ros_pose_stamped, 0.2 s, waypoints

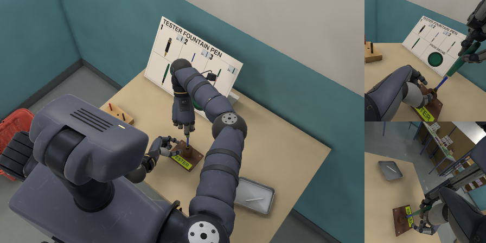R 493 6 214, -1 0 -100, -85 -53 1, 5, tips 15 37 124, 24 56 125, 6 59 125, -10 43 56, -22 42 51. L 465 37 83, 58 -64 -50, -74 -67 0, 15, tips 15 -26 125, 15 -68 126, 6 -43 74, -10 -40 66, -21 -39 60. Base. Camera -85 -262 1274, 47 24 -85, 45 -89 0
right_pose: {position: {x: 0.4926, y: 0.0064, z: 0.2140}, orientation: {x: 0.875, y: -0.484, z: -0.004, w: 0.002}}
right_gripper: {position: 0.0053}
right_thumb: {thumb_x: 0.0152, thumb_y: 0.0370, thumb_z: 0.1244}
right_index: {index_x: 0.0242, index_y: 0.0559, index_z: 0.1253}
right_middle: {middle_x: 0.0056, middle_y: 0.0587, middle_z: 0.1254}
right_ring: {ring_x: -0.0104, ring_y: 0.0432, ring_z: 0.0557}
right_little: {little_x: -0.0220, little_y: 0.0421, little_z: 0.0508}
left_pose: {position: {x: 0.4652, y: 0.0375, z: 0.0833}, orientation: {x: 0.792, y: -0.352, z: 0.455, w: 0.204}}
left_gripper: {position: 0.0146}
left_thumb: {thumb_x: 0.0146, thumb_y: -0.0260, thumb_z: 0.1245}
left_index: {index_x: 0.0152, index_y: -0.0679, index_z: 0.1259}
left_middle: {middle_x: 0.0063, middle_y: -0.0434, middle_z: 0.0739}
left_ring: {ring_x: -0.0095, ring_y: -0.0400, ring_z: 0.0660}
left_little: {little_x: -0.0209, little_y: -0.0388, little_z: 0.0597}
base: {forward: 0.0000, left: 0.0000, turn_left: 0.000}

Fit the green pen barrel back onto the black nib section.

right_pose: {position: {x: 0.4927, y: 0.0065, z: 0.2079}, orientation: {x: 0.875, y: -0.484, z: -0.004, w: 0.003}}
right_gripper: {position: 0.0000}
right_thumb: {thumb_x: 0.0163, thumb_y: 0.0476, thumb_z: 0.1207}
right_index: {index_x: 0.0222, index_y: 0.0507, index_z: 0.1235}
right_middle: {middle_x: 0.0055, middle_y: 0.0533, middle_z: 0.1233}
right_ring: {ring_x: -0.0107, ring_y: 0.0436, ring_z: 0.0554}
right_little: {little_x: -0.0213, little_y: 0.0412, little_z: 0.0513}
left_pose: {position: {x: 0.4653, y: 0.0375, z: 0.0832}, orientation: {x: 0.792, y: -0.352, z: 0.455, w: 0.204}}
left_gripper: {position: 0.0145}
left_thumb: {thumb_x: 0.0147, thumb_y: -0.0260, thumb_z: 0.1245}
left_index: {index_x: 0.0151, index_y: -0.0675, index_z: 0.1258}
left_middle: {middle_x: 0.0062, middle_y: -0.0428, middle_z: 0.0734}
left_ring: {ring_x: -0.0096, ring_y: -0.0405, ring_z: 0.0658}
left_little: {little_x: -0.0206, little_y: -0.0387, little_z: 0.0597}
